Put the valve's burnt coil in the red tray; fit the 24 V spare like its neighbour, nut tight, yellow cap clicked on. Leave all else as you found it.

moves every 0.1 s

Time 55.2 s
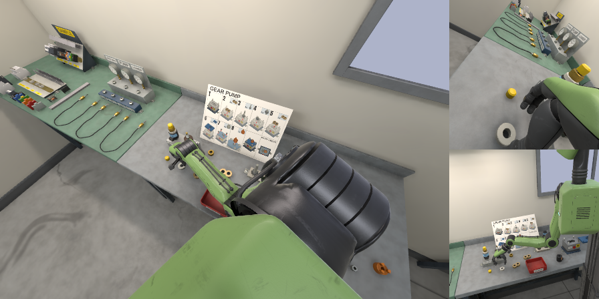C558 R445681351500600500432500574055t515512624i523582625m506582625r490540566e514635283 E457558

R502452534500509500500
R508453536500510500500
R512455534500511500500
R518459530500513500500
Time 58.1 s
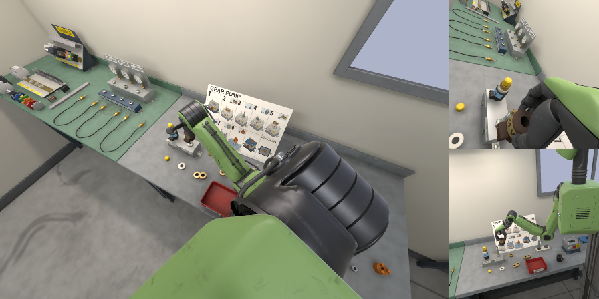C558 R465642358500600501456499590036t515522624i524572625m506573625r490541557e524632295 E457558

R530517449499496499500
R529520450499496500500
R528522451499495500500t503525493r500501499
R528524452500494500500
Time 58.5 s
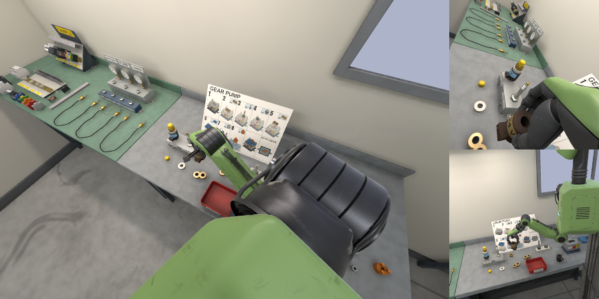C558 R475649340500600500452500588036t515521624i524572625m506573625r490542556e541636277 E457558

R527525452500493500500
R527527452500492500500
R526528453499492500500
R526530455499492500500
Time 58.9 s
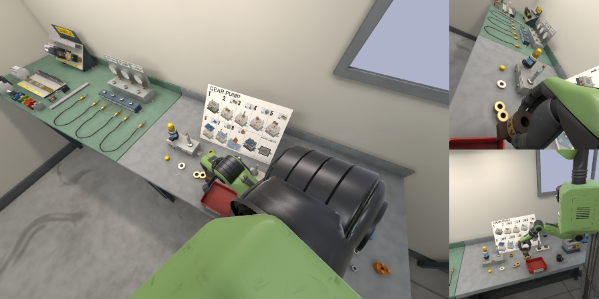C558 R487660321500600501443500582036t515521624i524572625m506573625r490543555e559632255 E457558

R524530458499493500500
R519528467499495500500
R512523478500497500500
R505513490500498500500
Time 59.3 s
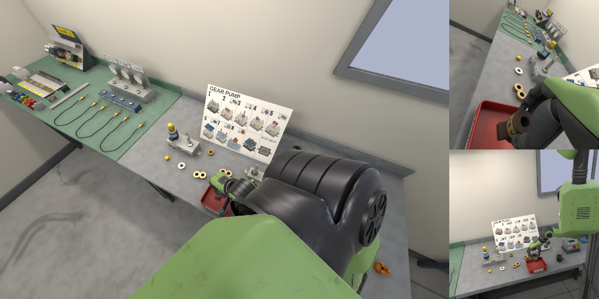C558 R496671307500600500437500577036t515521624i524572625m506573625r490543555e568624240 E457558

hold
hold
hold
R497506496500499500500
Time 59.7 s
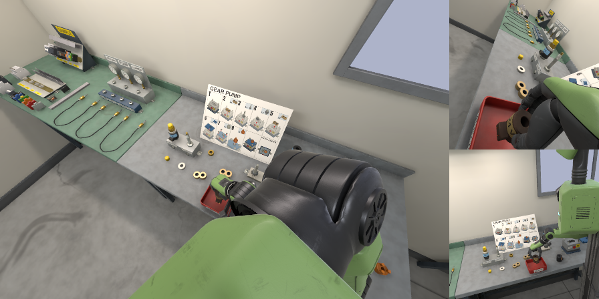C558 R497674305500600500436500577036t515521624i524572625m506573625r490543555e569623239 E457558

R496513493500498500500
R497522494
R498525497500499500500
R499522499
